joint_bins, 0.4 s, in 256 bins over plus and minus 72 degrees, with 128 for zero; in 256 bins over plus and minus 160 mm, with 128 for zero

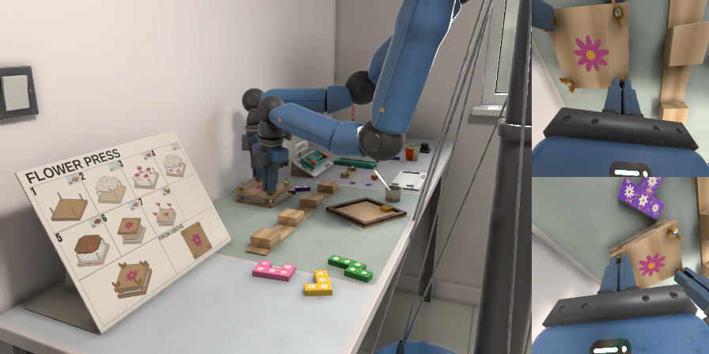R joints -18 35 55 8 -93 -49, 588 -18 61, -10 11 -99, -92 37 13, 7. L joints -14 9 95 4 -97 88, 497 91 59, 9 -10 -99, -95 29 -12, 7. Torso joints 749. Base. Camera -58 1202 443, 44 -86 -27, -89 -45 -2

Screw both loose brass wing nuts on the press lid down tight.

128 128 128 128 128 128 10 129 128 128 129 128 125 11 128 128 128 128
